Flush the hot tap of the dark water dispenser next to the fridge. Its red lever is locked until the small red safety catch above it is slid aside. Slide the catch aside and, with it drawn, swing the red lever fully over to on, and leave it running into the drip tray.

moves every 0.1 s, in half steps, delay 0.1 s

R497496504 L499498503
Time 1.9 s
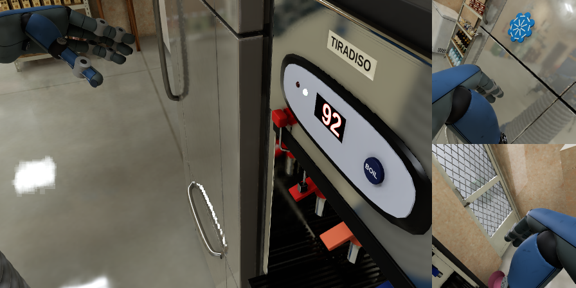C537 R442576253560560553561508421154t526483696i537667699m507668700r478668694e317450227 L437583435587548486486497401154t526517696i537333699m507332700r478331694e427473384

L505496493499500503500
L518494474498502505500
L535490447499502510500
L551486424498502513500
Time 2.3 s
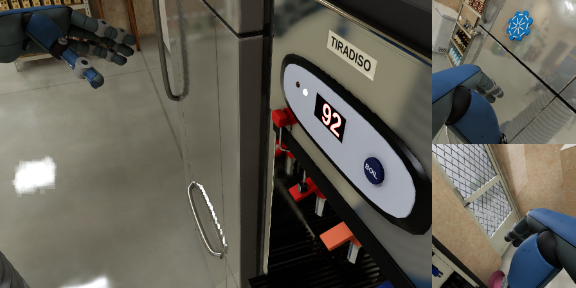C537 R442575253560560553561508421154t526483696i537667699m507668700r478668694e317450227 L438582432586550486486496401154t526517696i537333698m507332700r478331694e427471384

L562484406497504515500
L570482395496506518500
L573482391495506519500
L574480390495506519500
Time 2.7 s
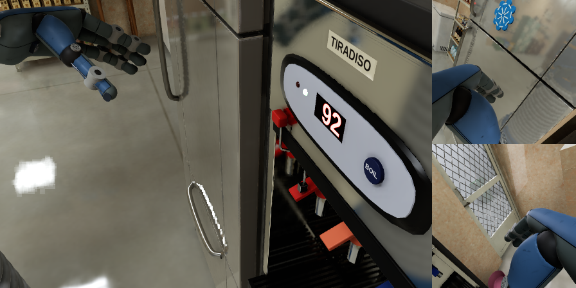C537 R442576253560560553561509421154t526483696i537667699m507668700r478668694e317450227 L449581416580557485485494401154t526517696i537333698m507332700r478331694e426452389

L574480390495508519500
L574480390495508519500
L574480390495508519500
L574480393495508519500
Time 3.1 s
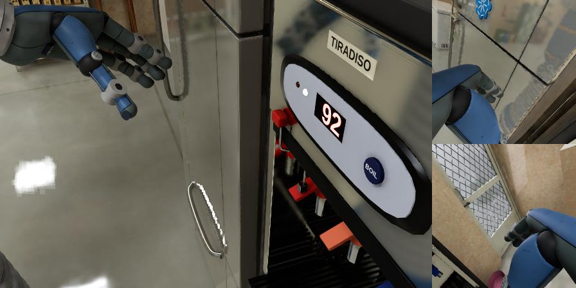C537 R442576253560560553561508421154t526483696i537667699m507668700r478668694e317450227 L462578396573566482484490402154t526517696i537333698m507332700r478331694e424436396

L575480392495508519500
L574480393495508519500
L575480392494508517500
L576480394494508517500
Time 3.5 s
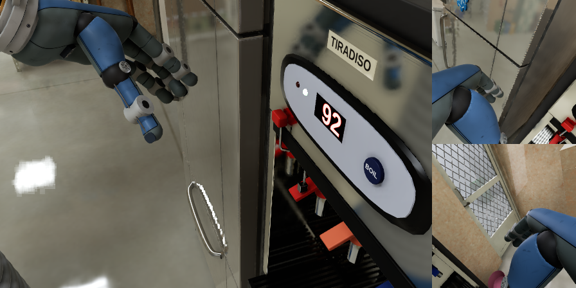C537 R442576253560560553561508421154t526483696i537667699m507668700r478668694e317450227 L474576376563574479483487402154t526517696i537333698m507332700r478331694e424429402

L574482398495508516500
L570482404495506516500
L559486417496506514500
L548488434494506510500
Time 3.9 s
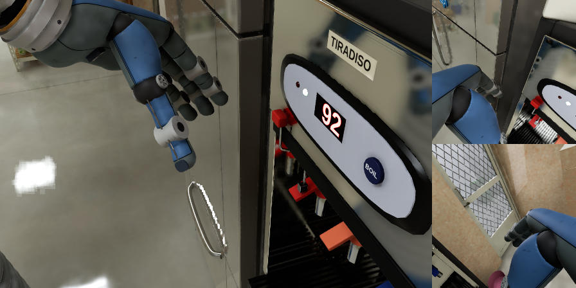C537 R442576253560560553561508421154t526483696i537667699m507668700r478668694e317450227 L487573357554581476482483403154t526517696i537333698m507332700r478331694e426431404

L531492460
L514496483
hold
hold
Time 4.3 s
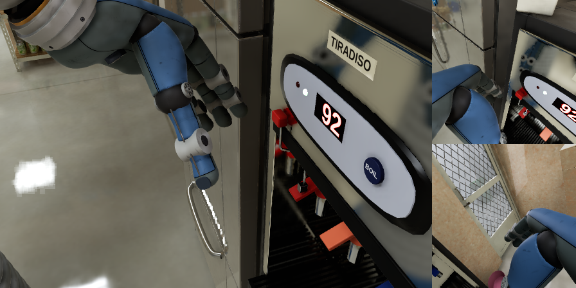C537 R442576253560560553561508421154t526483696i537667699m507668700r478668694e317450227 L492572349550582474481481404154t526517696i537333698m507332700r478331694e428434404

hold
hold
hold
L498498505
L498496508
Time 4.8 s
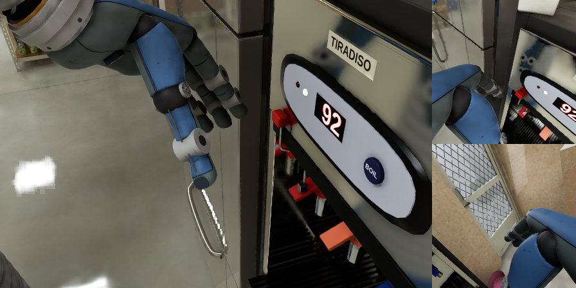C537 R442576253560560553561508421154t526483696i537667699m507668700r478668694e317450227 L492572349551582473480480404154t526517696i537333698m507332700r478331694e428434404

L498496508
hold
hold
hold
Lt501500500i500499500
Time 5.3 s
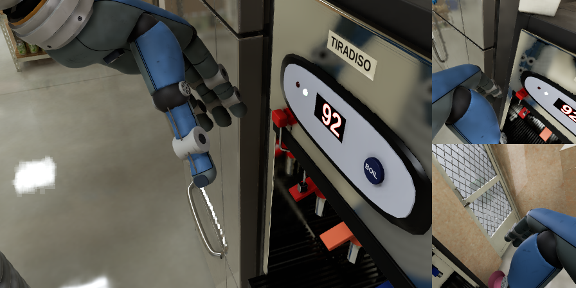C537 R442575253560560553561508421154t526483696i537667699m507668700r478668694e317450227 L492572350551582473480480404154t526517696i537333698m507332700r478331694e428433405

Lt532481504i501489496m500493499r500499500
Lt580435493i505465482m500477496r499486496
Lt595388464i507450469m500454488r497474490
Lt556360433i509446456m501441474r493451472
Lt496378430i506470472m501449469r493455470
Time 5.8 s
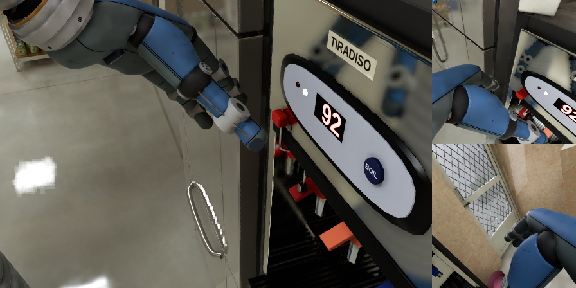C537 R442576253560560553561508421154t526483696i537667699m507668700r478668694e317450227 L492572350551582473480481404130t604461691i541302683m507308696r477318690e428434404

Lt468425455m501477482r495475482
Lt473470483i501500500m500493493r498493494
Lt487496503i501502502m500516513r500505504
Lt490512517i503519516m500593533r502542524
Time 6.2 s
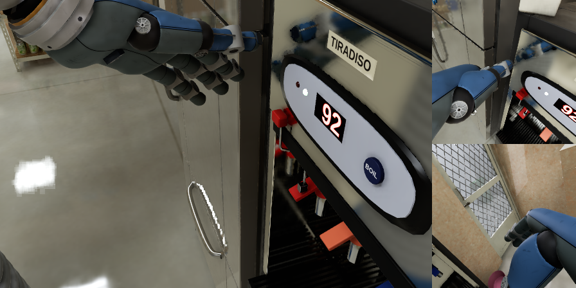C537 R442575253560560553561508421154t526483696i537667699m507668700r478668694e317450227 L492572350551582473480480404045t601340621i547276661m508262669r470277664e428433404

Lt481524525i504527521m501661491r508627515
Lt467531523i503537524m502650426r511656451
Lt469524513i502523512m501581404r509614411
Lt478514507i501510504
